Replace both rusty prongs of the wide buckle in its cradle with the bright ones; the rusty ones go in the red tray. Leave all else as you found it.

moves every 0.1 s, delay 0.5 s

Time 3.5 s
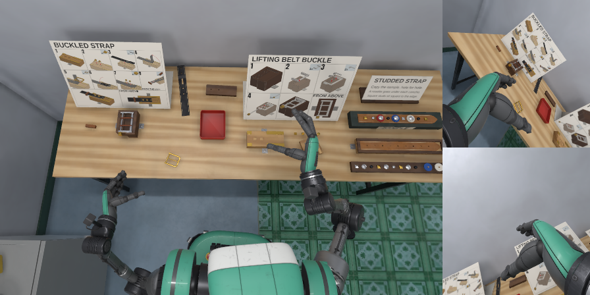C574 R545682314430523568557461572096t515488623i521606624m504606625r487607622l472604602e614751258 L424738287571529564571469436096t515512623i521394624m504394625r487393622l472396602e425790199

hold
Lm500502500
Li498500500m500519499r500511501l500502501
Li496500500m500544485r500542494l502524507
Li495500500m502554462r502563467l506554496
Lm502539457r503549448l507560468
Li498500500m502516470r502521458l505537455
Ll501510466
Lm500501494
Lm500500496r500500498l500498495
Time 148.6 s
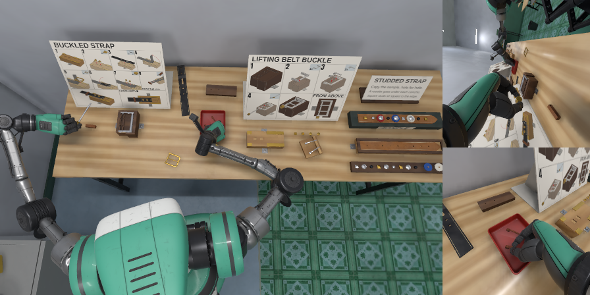C574 R488780353463587532582515555000t515541625i516555626m507544566r490541559l479540554e562748287 L360753348536578552409517537003t515465624i516440624m506455562r490457556l478458551e342747262

Rt500498499i500502499
Rt500498500i500503500
Rt500493500i499506500m500500501r500500501l500500501
Ri499504500m500501503r500500502l500499502
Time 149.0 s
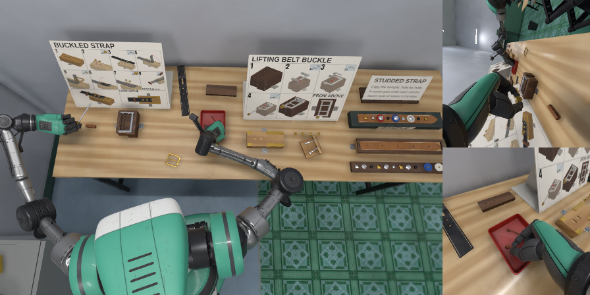C574 R488780353462587532582515555000t515540625i516556626m507544566r490541559l479540554e562748287 L360753348536578552409517537003t515465624i516440624m506455562r490457556l478458551e342747262

Rm500501504l500499504
Rt500499500m500501504r500500502l501499504
R500498500r500500502
R500490500m499500502r500500502
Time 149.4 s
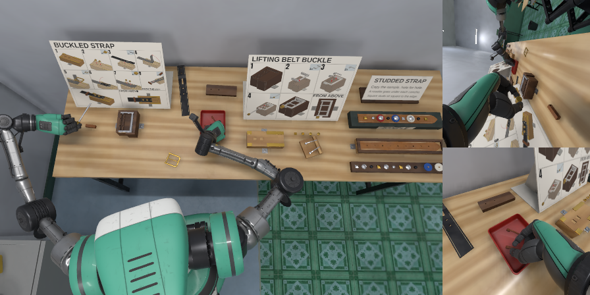C574 R488780353462587532582515555001t515536625i516560626m507544566r490541559l478541554e562748287 L360753348536578552409517537003t515465624i516440624m506455562r490457556l478458551e342747262

R500479499r500500502l500500501
R503468498500499500500m500500501r500500502l500500501
R509462498500497500500m500499501r500500502e508483497
R527469497501491500500
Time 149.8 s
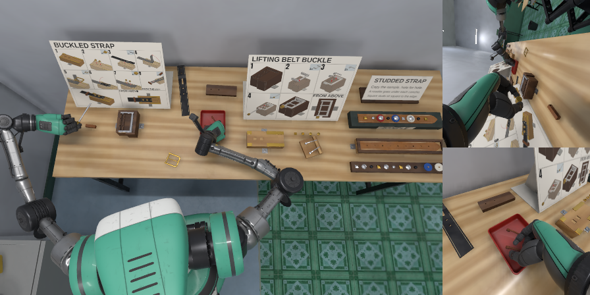C574 R488780353462587532582515555006t515532625i515562625m507545571r490541562l479539558e562748287 L360753348536578552409517537003t515465624i516440624m506455562r490457556l478458551e342747262

R544482495502486500500m500499501r500499501
R554492492501483499500m500500501
R555493492501482499500m500500501
R554493492502482499500
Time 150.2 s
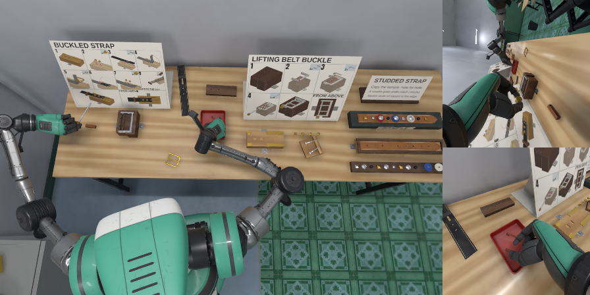C574 R490769352462587531581515557006t515532625i515562625m506545573r490541565l478539559e562744287 L360753348536578552409517537003t515465624i516440624m506455562r490457556l478458551e342747262

R554494492502482500500
R555495492502482500500
R556497493502482500500e503476451
R556498493502482500500e500486461
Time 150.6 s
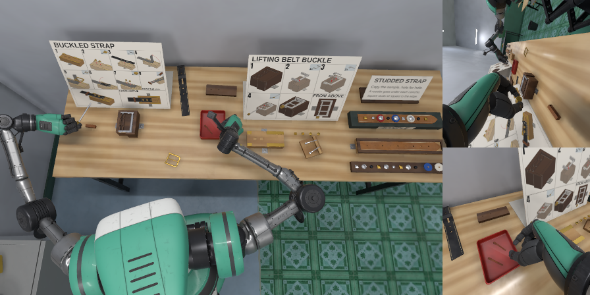C574 R509763350457587524567513573005t515532625i515562625m506544574r490540566l478539559e578734265 L360753348536578552409517537003t515465624i516440624m506455562r490457556l478458551e343746262

R555498493503483500500e499493470
R555499493503482500500
R554500492502482500500
R554501492502482500500
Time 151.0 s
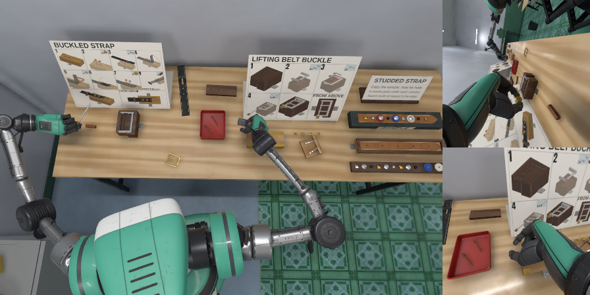C574 R534762346452587513543510590005t515532625i515562625m506544574r490540566l478539559e583721241 L360753348536578552409517537003t515465624i516440624m506455562r490457556l478458551e343746262

R554501492502482500500
R553502493502481500500
R553503493502481500500
R553504493502481500500
